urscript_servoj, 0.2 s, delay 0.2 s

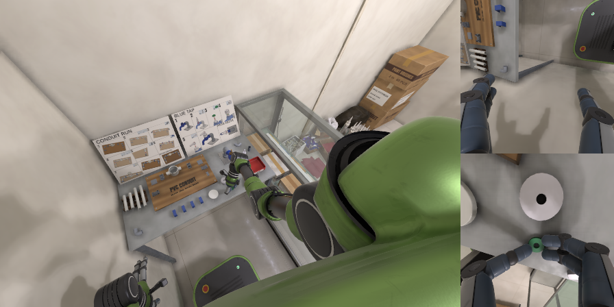R joints 14 19 49 28 -97 44, 496 -270 2, 0 -1 -100, 48 -88 0, 13, tips 0 -16 129, 12 15 131, -12 13 131. L joints 0 -41 138 0 -112 0, 242 221 194, 43 0 -90, -90 0 -43, 126, tips 0 75 145, 12 -74 147, -12 -74 147. Torso joints 836. Camera 96 -36 983, 52 -29 -80, -48 -88 0
servoj([0.2387, 0.3337, 0.8623, 0.4943, -1.6910, 0.7694]) # right
rq_move(229) # right
set_thumb([0.000, -0.016, 0.129]) # right
set_index([0.012, 0.015, 0.131]) # right
set_middle([-0.012, 0.013, 0.131]) # right
servoj([-0.0058, -0.7115, 2.4112, -0.0014, -1.9487, 0.0058]) # left
rq_move(0) # left
set_thumb([0.000, 0.075, 0.145]) # left
set_index([0.012, -0.074, 0.147]) # left
set_middle([-0.012, -0.074, 0.147]) # left
set_torso([0.836])

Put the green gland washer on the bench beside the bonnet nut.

servoj([0.2379, 0.3377, 0.8551, 0.4946, -1.6906, 0.7700]) # right
rq_move(236) # right
set_thumb([0.000, -0.015, 0.129]) # right
set_index([0.012, 0.014, 0.131]) # right
set_middle([-0.012, 0.012, 0.130]) # right
servoj([-0.0056, -0.7095, 2.4104, -0.0014, -1.9505, 0.0056]) # left
